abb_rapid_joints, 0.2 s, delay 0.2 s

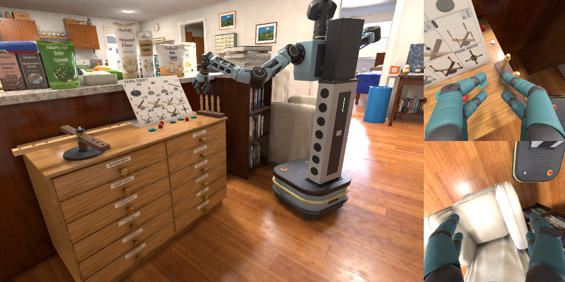R joints 34 119 -29 122 115 -85 -75, 322 -426 932, 0 0 -100, 0 100 0, 112, tips 19 -66 131, 19 66 131, -19 66 131, -19 -66 131. L joints -24 58 63 80 74 -89 51, 348 685 862, 54 -2 -84, -4 -100 -1, 25, tips 18 20 131, 19 -21 131, -19 -21 131, -19 21 131. Torso joints 567. Base. Camera -991 1277 1036, 84 -42 -34, -45 -89 -3
T_ROB_R: MoveAbsJ [34.4,119.1,-29.2,122.2,114.7,-84.7,-74.5], vmax, fine, tool0;
T_ROB_R: g_MoveTo 111.7;
T_ROB_R: Set_thumb [18.6,-65.9,131.2];
T_ROB_R: Set_index [18.6,65.7,131.2];
T_ROB_R: Set_middle [-18.6,65.7,131.2];
T_ROB_R: Set_ring [-18.6,-65.7,131.2];
T_ROB_L: MoveAbsJ [-24.4,58.4,62.9,80.0,74.2,-89.5,50.5], vmax, fine, tool0;
T_ROB_L: g_MoveTo 24.7;
T_ROB_L: Set_thumb [18.3,20.4,131.0];
T_ROB_L: Set_index [18.6,-20.5,131.3];
T_ROB_L: Set_middle [-18.6,-20.6,131.1];
T_ROB_L: Set_ring [-18.6,20.6,131.1];
Set_torso [566.6];
Set_base [0.0,0.0,0.0];

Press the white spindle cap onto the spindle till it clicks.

T_ROB_R: MoveAbsJ [34.5,119.1,-29.4,122.3,114.6,-84.5,-74.5], vmax, fine, tool0;
T_ROB_L: MoveAbsJ [-25.5,49.4,60.0,108.0,62.0,-84.3,85.0], vmax, fine, tool0;
T_ROB_L: Set_thumb [18.3,20.7,131.7];
T_ROB_L: Set_index [18.6,-20.2,131.4];
T_ROB_L: Set_middle [-18.6,-20.9,131.5];
T_ROB_L: Set_ring [-18.6,21.0,131.4];
Set_torso [567.5];
Set_base [0.1,-0.2,0.0];
